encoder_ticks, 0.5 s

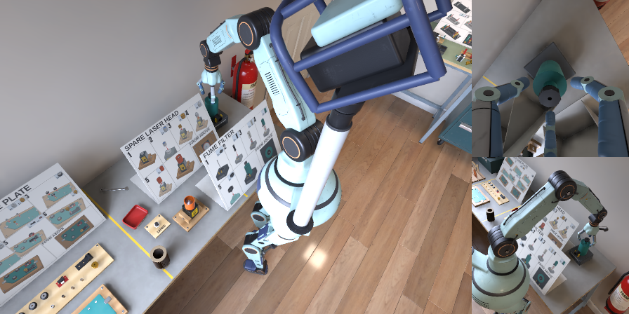R joints 36 38 93 3 45 147, 436 -323 193, 0 0 -100, -100 9 0, 75, tips 0 -46 147, 39 22 146, -39 23 146. Torso joints 318. Base. Camera 72 664 1121, 13 -58 -80, -95 -29 6
2460,2482,3110,2086,2561,3716,75,0,-46,147,39,22,146,-39,23,146,318,0,0,2048

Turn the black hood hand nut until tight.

2462,2435,3096,2083,2621,3718,75,0,-46,147,40,22,146,-40,23,146,318,0,0,2048
